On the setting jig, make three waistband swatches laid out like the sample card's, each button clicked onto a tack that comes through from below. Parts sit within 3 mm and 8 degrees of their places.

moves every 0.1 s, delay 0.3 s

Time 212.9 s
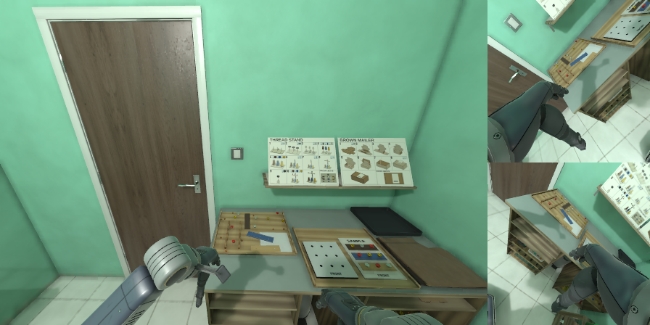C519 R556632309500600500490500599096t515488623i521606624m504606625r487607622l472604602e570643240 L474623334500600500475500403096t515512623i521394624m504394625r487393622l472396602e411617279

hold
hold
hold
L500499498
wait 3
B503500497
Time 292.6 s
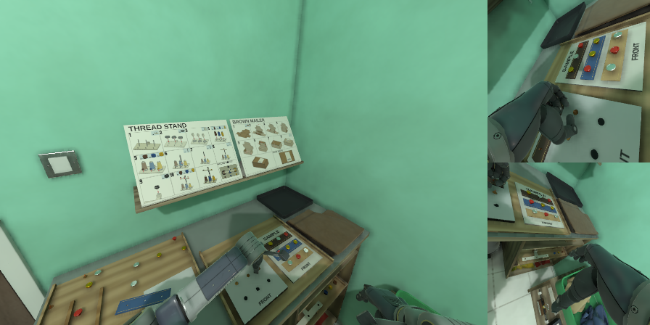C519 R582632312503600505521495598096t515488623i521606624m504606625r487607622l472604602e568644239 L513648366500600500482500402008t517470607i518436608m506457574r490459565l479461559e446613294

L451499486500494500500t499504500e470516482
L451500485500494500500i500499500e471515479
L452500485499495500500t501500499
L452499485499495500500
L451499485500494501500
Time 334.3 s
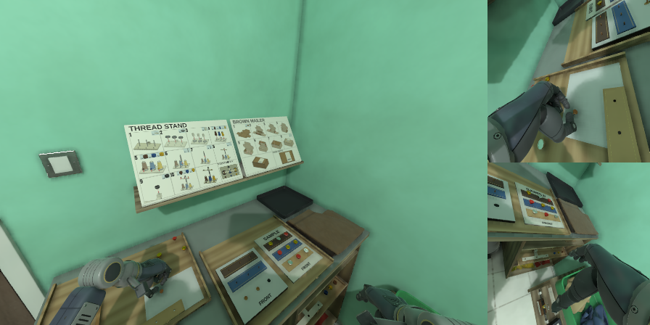C519 R582632313503600505521494598096t515488623i521606624m504606625r487607622l472604602e568644240 L426651347501600500460500409001t517465606i518442608m507457574r490460566l479461559e405629253

L499507499t501498498i501505498m500500498r500500498l500500498
L500507499t500501500i500501500m499500500r500500501l499500500
L502505499t500498499i500502499m500500499r500500499l500500499
L503502498t500500501i500497501m500500501r500500501l500500501
L504500497t500499501
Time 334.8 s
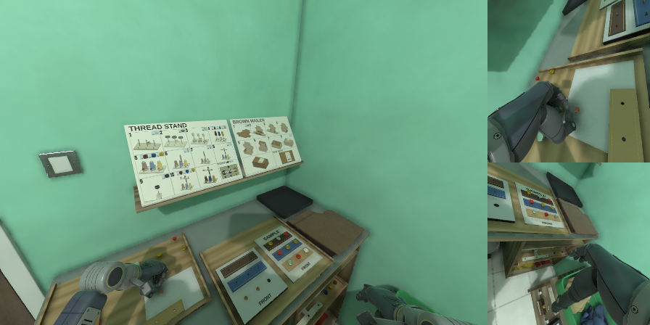C519 R582632313503600505521495598096t515488623i521606624m504606625r487607622l472604602e568644240 L424654348500600500471500404000t517464606i519444608m507457574r490460566l479461559e406631252

L504499497
L504499498
L504499498
L504499497
L504498497
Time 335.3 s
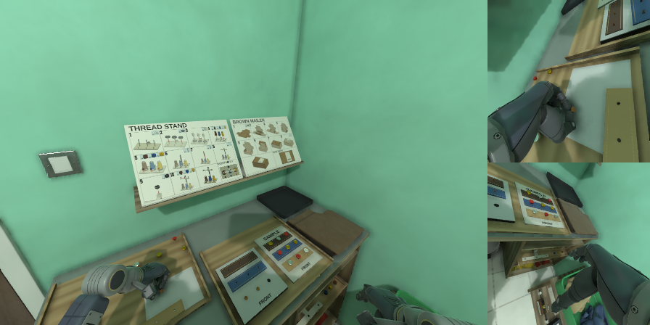C519 R582632313503600505521494598096t515488623i521606624m504606625r487607622l472604602e569644240 L425655347500600500470500404000t518463606i519443608m506457574r490460566l478461559e407632251

L504498498
L504498498
L504498497
L504498497
L503498498
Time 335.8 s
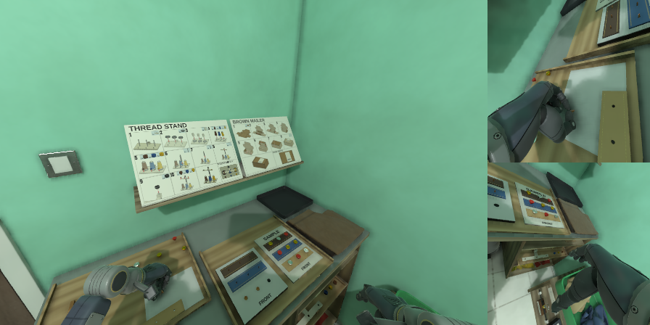C519 R582632313503600505521494598096t515488623i521606624m504606625r487607622l472604602e569644240 L428655346500600500470500404000t518462606i519443608m506457574r490460566l478461559e408632251

L503496498
L502493499t500505500i499496500
L500492500t500507501i499493500
L499492500t500506500
hold
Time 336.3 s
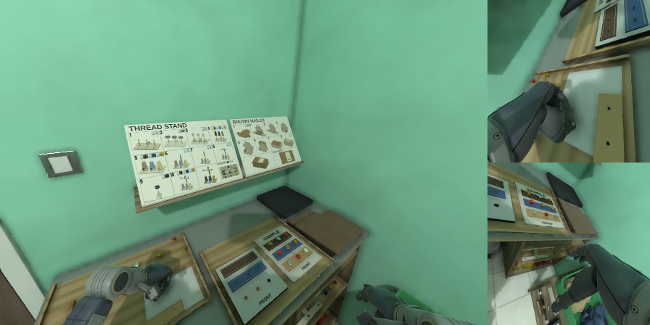C519 R582632313503600505521495598096t515488623i521606624m504606625r487607622l472604602e569644240 L430654345500600500470500404000t518462606i519443608m506457574r490460566l478461559e408632251

hold
hold
L499500499501493498500t499505500i499496500
L499500499502486495500
L499500498502484494500
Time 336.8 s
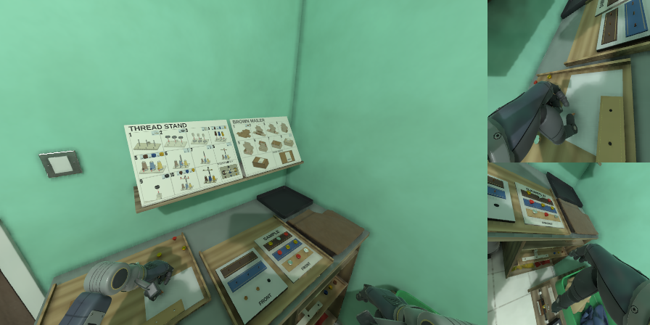C519 R582632313503600505521495598096t515488623i521606624m504606625r487607622l472604602e569644240 L429651346500600500470500405007t518469606i518436608m506457574r490460566l478461559e407631252

L499500498502485495500
L499500499502484495500
L500500500502484495500
L500501499502485495500
L499501499502484494500
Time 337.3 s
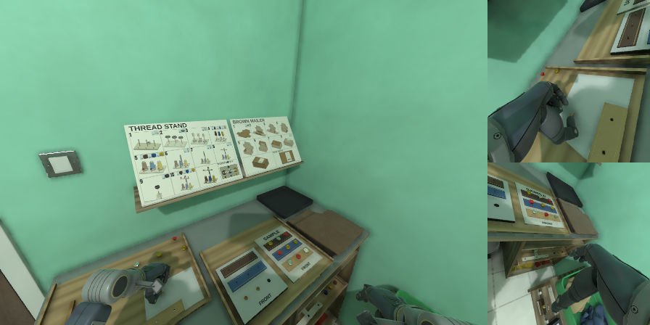C519 R582632313503600505521494598096t515488623i521606624m504606625r487607622l472604602e568644240 L429651346508600504493504400014t517474606i517432608m506457574r490460566l478461559e412635248

L499501499501484494500
L499500499502484495500
L500500499502484495500e508504496
L500500498502485495500
L499500498502485495500
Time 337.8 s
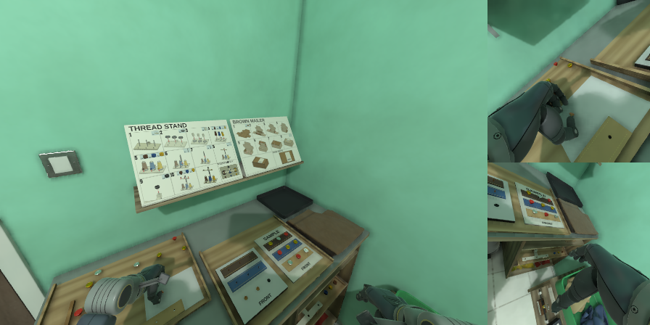C519 R582632313503600505521495598096t515488623i521606624m504606625r487607622l472604602e568644240 L429652346516598511524507403014t517474606i517432608m506457574r490460566l478461559e419639245

L500501499502484495500
L500501499502484495500
L499501499502484494500
L499500499501484494500
L500500499501485495500
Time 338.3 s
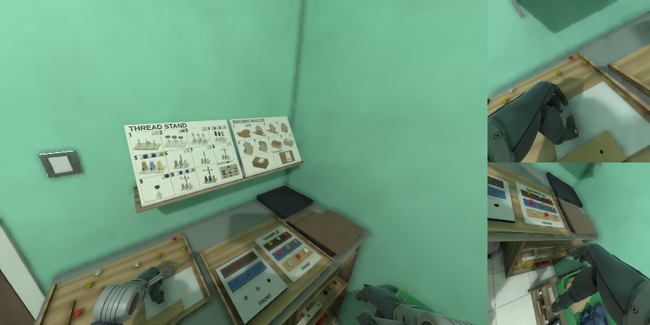C519 R582632313503600505521494598096t515488623i521606624m504606625r487607622l472604602e569644240 L429652346521596521553506416014t517474606i517432608m506457574r490460566l478461559e425642243

L500500499502485495500
L500501499502485495500
L500500499501491497500
hold
hold
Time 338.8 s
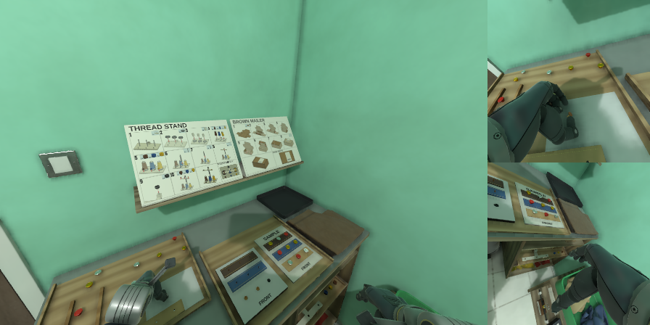C519 R582632313503600505521495598096t515488623i521606624m504606625r487607622l472604602e569644240 L429653346524592530576502436014t517474606i517432608m506457574r490460566l478461559e428643244

L498503498500504500500
L498507497500508500500
L498509497500506500500
L499508498t501496500i501505500
L500505499t501495500
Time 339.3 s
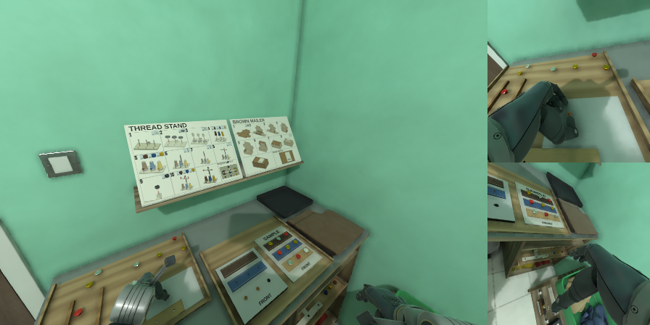C519 R582632313503600505521495598096t515488623i521606624m504606625r487607622l472604602e568644240 L429653346525591533580500440014t517474606i517432608m506457574r490460566l478461559e429643243

L500502499i501505500
L500501499i500505500
Li500505500
Lt499498500i500505500
Lt500497500i501505500
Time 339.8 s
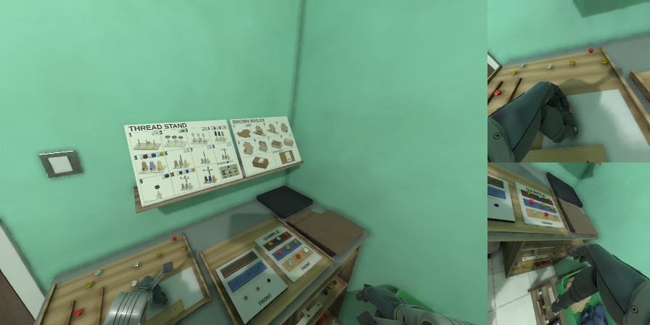C519 R582632313503600505521495598096t515488623i521606624m504606625r487607622l472604602e568644240 L428657346526591531577500436008t518470606i518437608m506457574r490460566l478461559e431644241

Lt500496500i501505500
Lt500496500i501505500
Lt500503500i499492500
L500500500t499506501i498488500
Lt499507501i497487500
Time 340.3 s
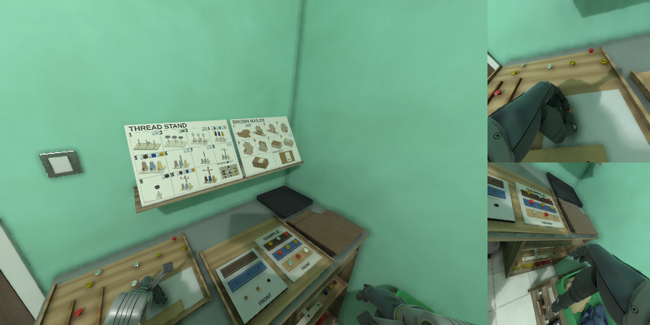C519 R582632313503600505521494598096t515488623i521606624m504606625r487607622l472604602e568644240 L428657346526591531577500436000t518466606i519444608m506457574r490460566l478461559e431644241

L500499499t499505501i498492500
Lt500504500
L501500500t500499499i500502499
L502500501t500495498i501506498m500500498r500500498l501500498
L502500501t500496499i501505499m500500497r500500497
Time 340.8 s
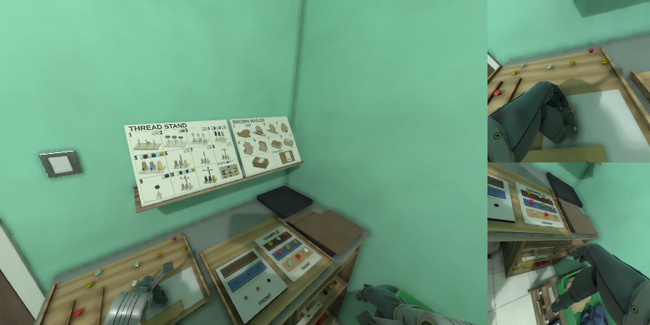C519 R582632313503600505521495598096t515488623i521606624m504606625r487607622l472604602e568644240 L428657346526591531577500436010t517470606i517433608m506457574r490460566l478461559e431644241

Lt500497500i500503500m500500497r500500497l501500497
Li500502500m500500497r500500497
Lt500498500i500502500m500500497r500500497l500500498
Lt500497499i500503499m500500497r500500497l500500498
Lt501496499i501504499m500500497r500500497l500499498
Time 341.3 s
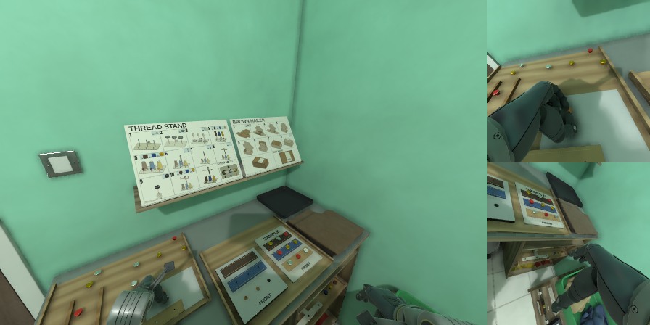C519 R582632313503600505521495598096t515488623i521606624m504606625r487607622l472604602e569644240 L429657346526591531577500436005t517467605i518437606m506457571r490460563l479461557e431643241

Lt501496499i501504499m500500497r500500497l501499498
Lt500499502i500503502m500500507r500500506l500500505
Li500502502l500501506
Lt499499502i500503502
Lt499498501i500504501
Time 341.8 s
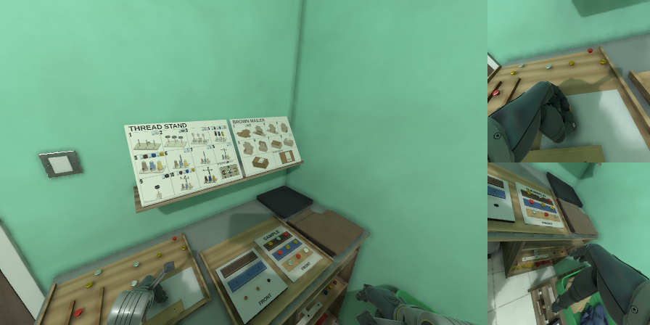C519 R582632313503600505521495598096t515488623i521606624m504606625r487607622l472604602e569644240 L429657346526591531577500436000t518463604i519442606m506457566r490460559l479460554e431643241

Lt499497500i500505500
Lt500496500
Lt500501500i500498500
Lt500512500i498487499
Lt500518500i498482499
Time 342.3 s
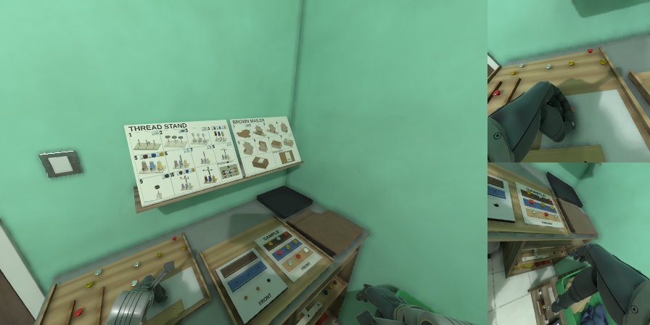C519 R582632313503600505521494598096t515488623i521606624m504606625r487607622l472604602e568644240 L429657346526591531577500436000t517461607i519446608m507457574r490460566l479461560e431643241

Lt500518500i498484499
Lt499513500i499494500
hold
Lt499498500i500503500
Lt500492499i501504499m500500497r500500497l500500497
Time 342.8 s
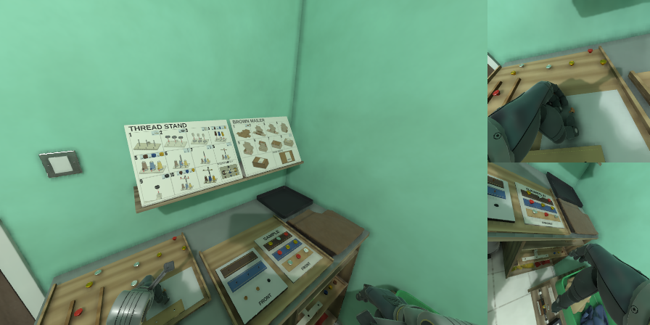C519 R582632313503600505521495598096t515488623i521606624m504606625r487607622l472604602e568644240 L429657346526591531577500436016t518475606i517431607m507457574r490460566l479461560e431643241

Li501504499l501500497
Lt500494499m500500497r500500497
L500499499t500496500i500503500m500500497r500500497l501499497
L501498502500503500500t500496499i500503499m500500497
L502499505500508500500t500496499i500504499m500500497r500500497l500500498
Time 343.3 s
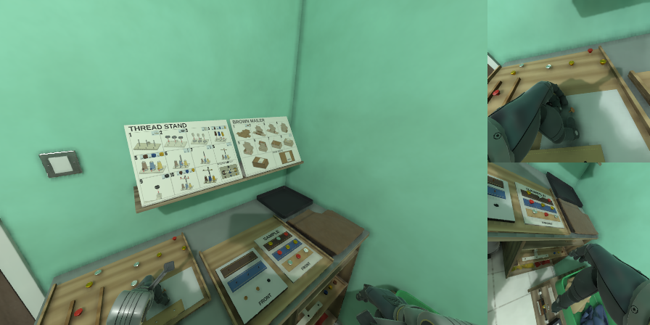C519 R582632313503600505521494598096t515488623i521606624m504606625r487607622l472604602e568644240 L429657346526591531577500436015t517475605i518433606m507457572r490460564l479461557e431643241

L502499504501508500500t500503501i499497501m500500505r500501503l500501502
Li499496502
Lt500504502r500500503
Lr500500502l500500502
hold
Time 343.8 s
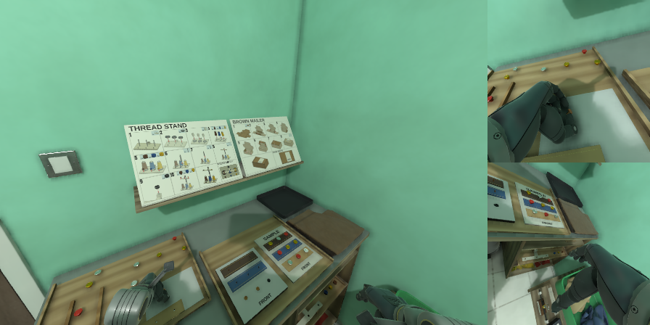C519 R582632313503600505521495598096t515488623i521606624m504606625r487607622l472604602e569644240 L430657348529591529571500430008t517469605i518437606m507457569r491460561l479461555e429643242

L501500500r499499501l500500502
Lt500498500i500502500r499499502l500500502
L501500499500501500500t500495500i500505500
hold
Li500505500
Lt500498500i501505500
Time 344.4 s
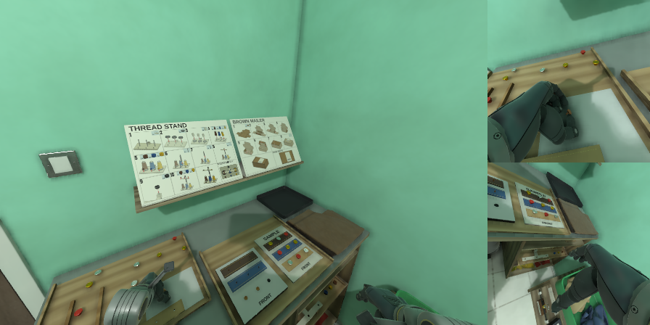C519 R582632313503600505521494598096t515488623i521606624m504606625r487607622l472604602e569644240 L430657348529591529571500429013t517473606i517433608m507457574r490460565l479461559e429643242

Li501505500
Lt500498500i501505500
Lt500497500i500505500
Lt500496500i500505500
Lt500499499i500501499r500500499
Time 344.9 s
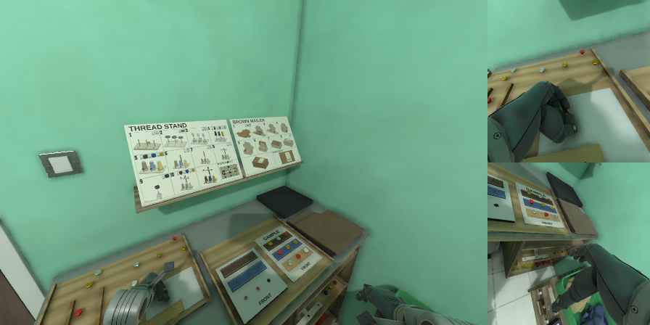C519 R582632313503600505521495598096t515488623i521606624m504606625r487607622l472604602e568644240 L430657348529591529570500429004t518468606i518441608m507457574r490460566l479461560e429643242

Lt500497498i501503497m500500498r500500497l500499498
Lt500496497i501504496m500500497l501500497
Lt500498499i500502499m500500497r500500497l501500497
Lt500500499i500501500m500500497r500500497l501500497
Lm500500497
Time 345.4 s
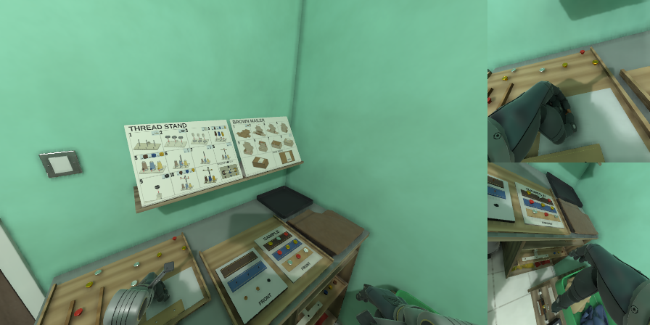C519 R582632313503600505521494598096t515488623i521606624m504606625r487607622l472604602e568644240 L430657348529591529570500429001t517467606i519444608m507457573r490460565l478461559e429643242

Lm500500497r500499498l500499498
hold
Lt500498500i500502499
hold
hold
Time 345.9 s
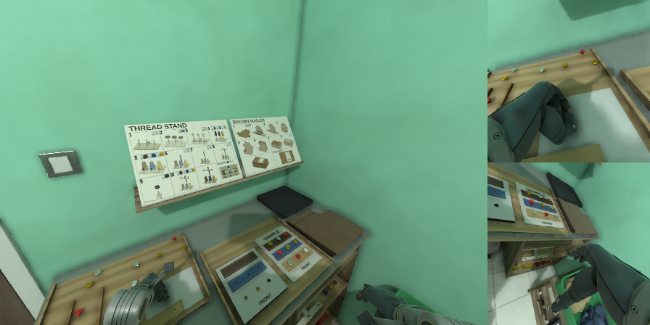C519 R582632313503600505521495598096t515488623i521606624m504606625r487607622l472604602e568644240 L430657348529591529570500429001t518466606i519444608m507457568r490460561l479460555e429643242

hold
L500498499
L500496499499500501500
L500496500496503506500
L500498500493506512500
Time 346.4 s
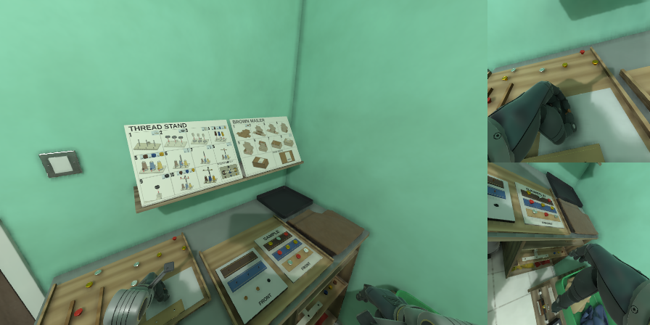C519 R582632313503600505521494598096t515488623i521606624m504606625r487607622l472604602e568644240 L430657348529591529570500429001t517466606i519444608m507457568r490460561l479460555e429643242

L500499500492506514500
L501499500492506515500
L501499499492507515500
L501499499492507514500
L500499500492507514500
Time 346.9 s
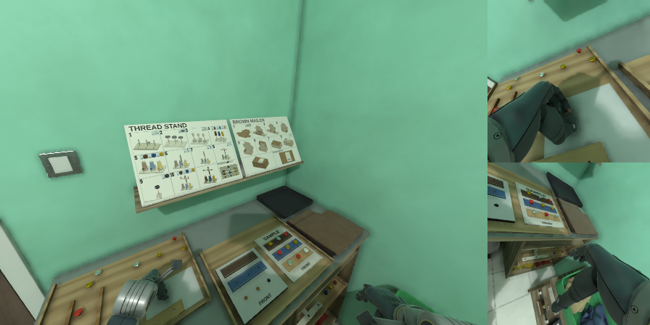C519 R582632313503600505521495598096t515488623i521606624m504606625r487607622l472604602e569644240 L430656348517597519565504424001t517466606i519444608m507457568r490460561l479460555e425641247

L500500500492506515500
L501500499492506514500e491491516
L501499499491507514500
L500499500492507514500i500503499r500499500
L500500500492507514500
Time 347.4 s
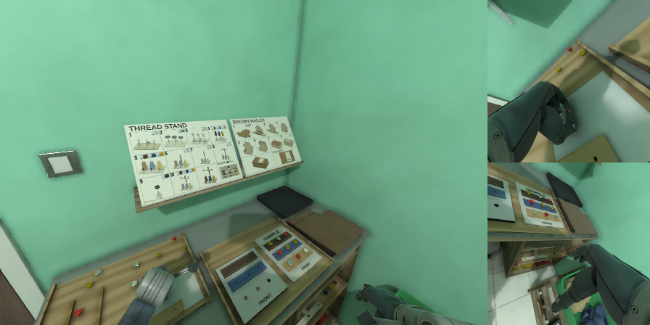C519 R582632313503600505521494598096t515488623i521606624m504606625r487607622l472604602e569644240 L429656347489599503553508416001t517466606i519444608m507457568r490460561l479460555e421637255

L501500499492507514500i500502499
L501499499492506515500
L501499500492506515500
L500500500492507514500
L500500499492507514500
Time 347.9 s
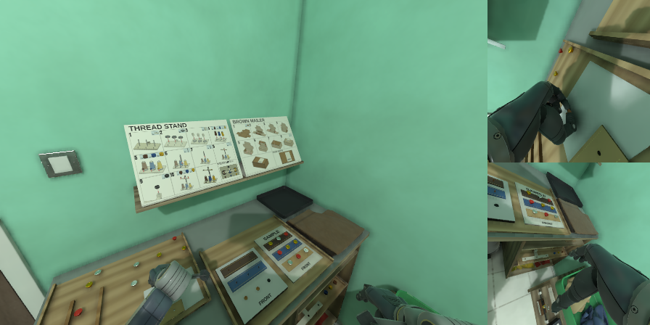C519 R582632313503600505521494598096t515488623i521606624m504606625r487607622l472604602e569643240 L428656347462592490539506408001t517466606i519444608m507457567r490459561l479460554e418633263

L501500499492506513500
L500501499495503508500
L500502499
hold
L500501499
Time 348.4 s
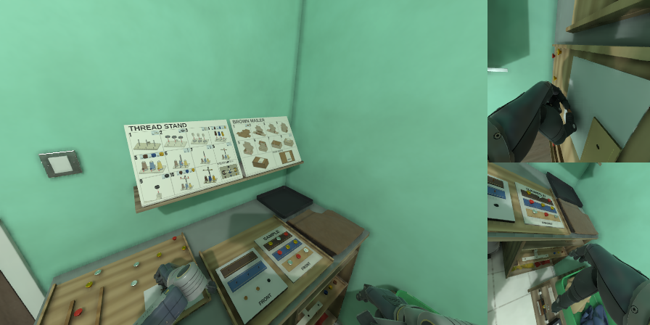C519 R582632312503600505521494598096t515488623i521606624m504606625r487607622l472604602e569643240 L427655347437576483526500403001t517466606i519444608m507457567r490459561l479460554e419629270

Lt500499500i500501500
Lt500501500i500499500
Lt500503500i500498500
Lt500504501i499496500
Lt500505501i499495500
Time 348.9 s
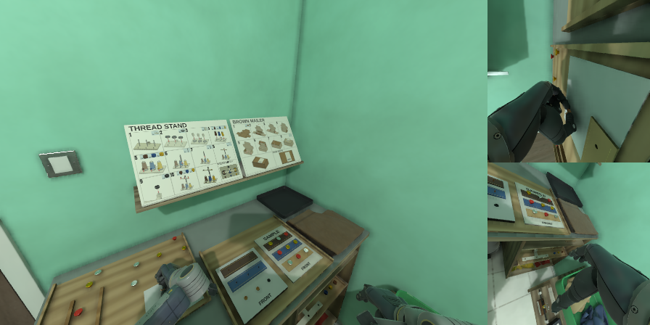C519 R582632313503600505521494598096t515488623i521606624m504606625r487607622l472604602e568644240 L427656347435574483526500403001t517466606i519444608m507457567r490459561l479460554e419629270

Lt500504500
Lt501503500i500497501
Lt501502500i500498501
hold
L499500499
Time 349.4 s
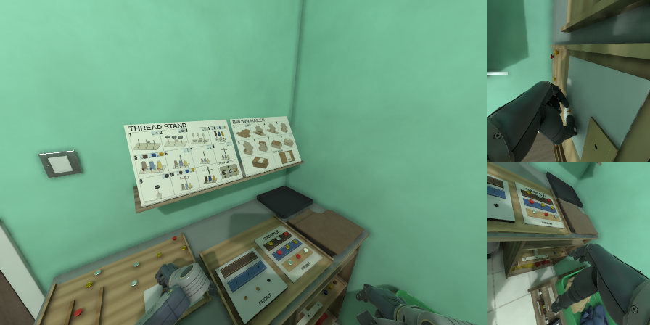C519 R582632313503600505521495598096t515488623i521606624m504606625r487607622l472604602e569643240 L428656347435574483526500403008t517471606i518439607m507457567r490459561l479460554e419629270

L499497499i499498501
L499493499500501499500
L499490499501502493500t500498500i499498500m500500502r500500501l500500501e493498498
L500490499503503487500t500497500i500499500m500500504r500501503l500501502
L500493499503503485500m500500505l501502503
L499497498503503485500i500501500m500500504r500501503l501501503
L499498499503504484500l500500502
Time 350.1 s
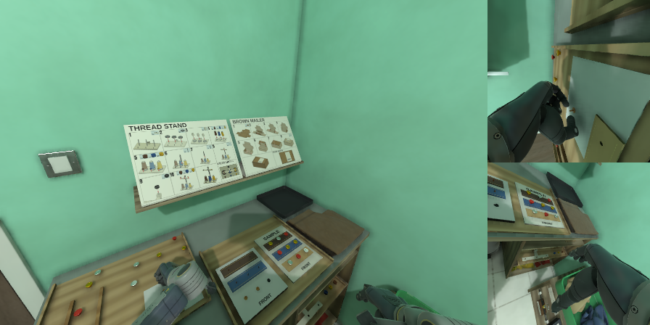C519 R582632312503600505521495598096t515488623i521606624m504606625r487607622l472604602e569643239 L427653346439577484524499403010t518472606i518437608m507457568r490459561l479460555e417629269

L500497499503504484500r500500502
L500498499503503485500m499500501l500500501
L499498499502503485500
L499498499502504484500
L500498499503504484500
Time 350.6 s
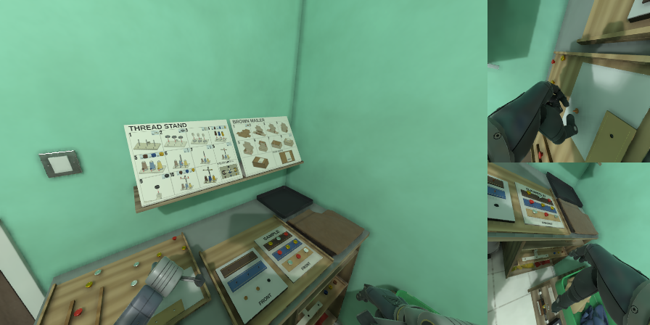C519 R582632313503600505521495598096t515488623i521606624m504606625r487607622l472604602e569643240 L428652347461592491518498402008t518470606i518437608m507457573r490460565l479461558e415632262

L500497499503503485500
L499498499503503486500e498502490
L499499499502502491500
hold
hold
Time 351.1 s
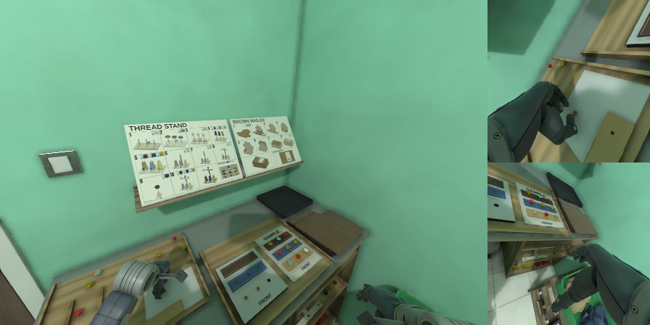C519 R582632313503600505521495598096t515488623i521606624m504606625r487607622l472604602e569643240 L430651347492600498510499400007t518469606i518437608m506457574r490460566l479461559e415635255

L500505499
L499511499
L499513499
L500511499t500496500i501504500
L500508499t500495500i501505500
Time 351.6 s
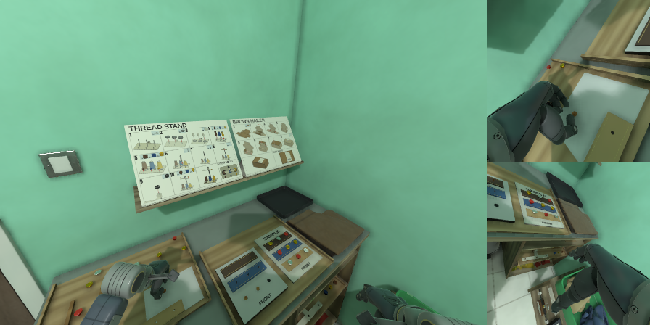C519 R582632313503600505521495598096t515488623i521606624m504606625r487607622l472604602e568644240 L430652347500600500508500400007t518469606i518437608m506457574r490460566l479461559e415635253

Li501505500
L500501499i500505500
Lt500499500i500505500
Li500503500
Lt500500499i500502499
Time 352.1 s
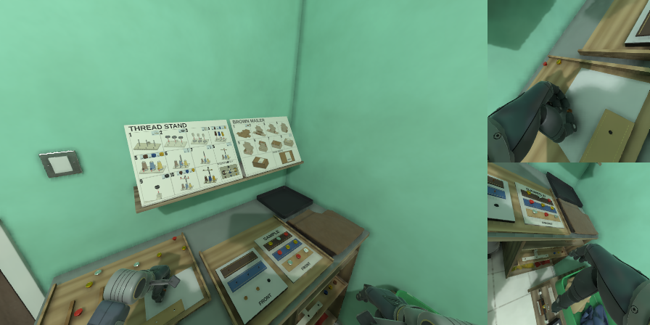C519 R582632313503600505521494598096t515488623i521606624m504606625r487607622l472604602e568644240 L429657347500600500508500400001t518465606i519441608m506457574r490460566l479461559e417637251

Lt501497497i501504497m501500497r500500498l500499498
Lt501495496i501505496r500500497l501500497
L500499498m500500497l501499497
L501490499500501500500t500493497i501507498m500500497r500500497l501499498
L504479500m500500497r500500497l500500498
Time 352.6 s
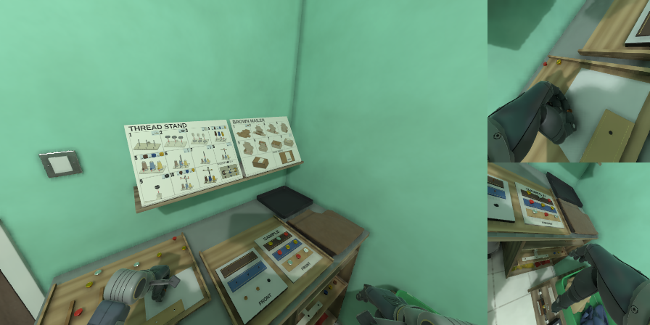C519 R582632313503600505521495598096t515488623i521606624m504606625r487607622l472604602e568644240 L429657347500600500508500400000t518466606i519444607m506457573r490460565l479461559e417637251

L518474501500502500500m500500497l500500498
L533474502500504500500i501507496m500500497r500500497l500500498
L544481503500504500500e499490524
L550488504500504500500m500500497r500499497l500499498
L552494504500504500500
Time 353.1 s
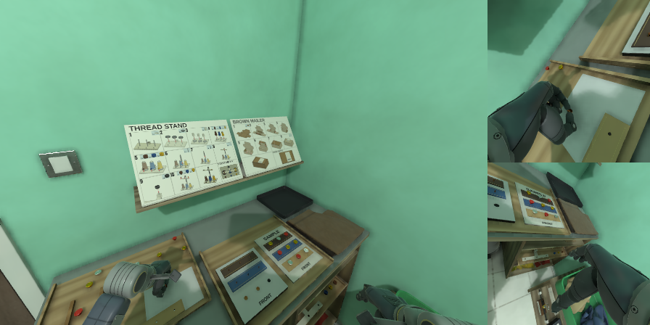C519 R582632313503600505521494598096t515488623i521606624m504606625r487607622l472604602e569644240 L433650347500600500506500400000t518465606i518444608m507457568r490460561l479460555e415635255

L552497504500504500500
L552499504500504500500m500499499r499499499l500499499
L552500504500504499500e516490524
L552500504500504499500e517489524
L552499504501504500500m500499499r500498499e521489524
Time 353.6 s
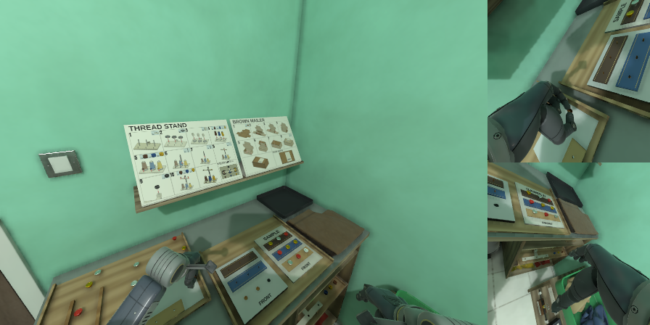C519 R582632313503600505521495598096t515488623i521606624m504606625r487607622l472604602e569643240 L460644350500600500498500400000t518466606i518444608m507457564r491459557l478459552e419630268

L552499504501504500500e524489524
L552499504501504500500e527487523
L552499504500504499500e529486521
L552499504500504499500e531485518
L550501504501504500500e532486515
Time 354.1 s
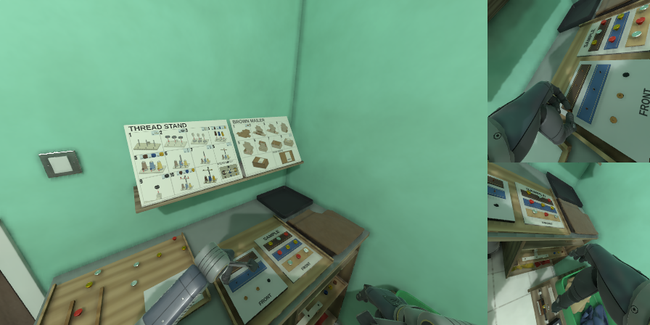C519 R582632312503600505521495598096t515488623i521606624m504606625r487607622l472604602e569643240 L489644352499600500491500400001t518466606i518444608m507455563r490457556l478458551e430624282

L545504503501504500500e530488511
L531510502500504499500e520494505
L517514500500503499500e510499500
L506509499
L500503499
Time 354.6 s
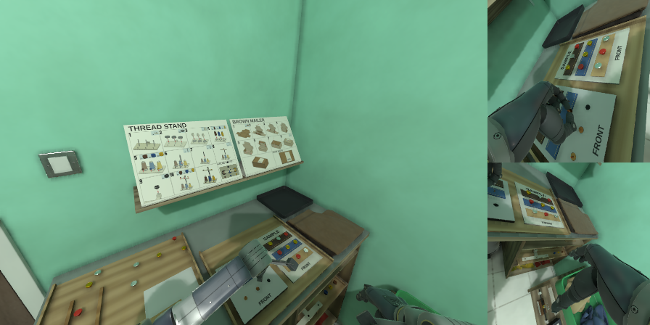C519 R582632312503600505521495598096t515488623i521606624m504606625r487607622l472604602e568644239 L518645355499600500483500401001t518466606i518444608m507455563r490457556l478458551e447616292

hold
hold
hold
hold
hold
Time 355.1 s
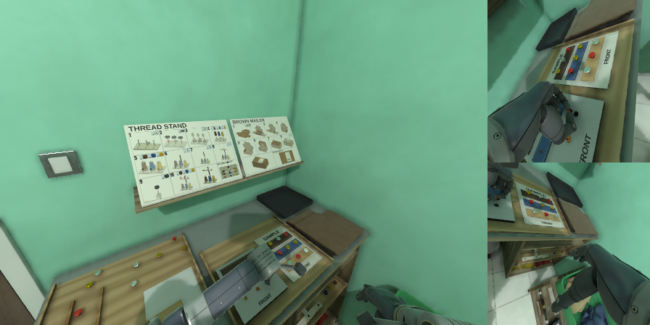C519 R582632312503600505521495598096t515488623i521606624m504606625r487607622l472604602e568644239 L523649355500600500480500402001t518466606i518444608m507455563r490457556l478458551e450616291

L498498499
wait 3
L500505498
L501510498
L501511498
L500509499t500495498i501505497
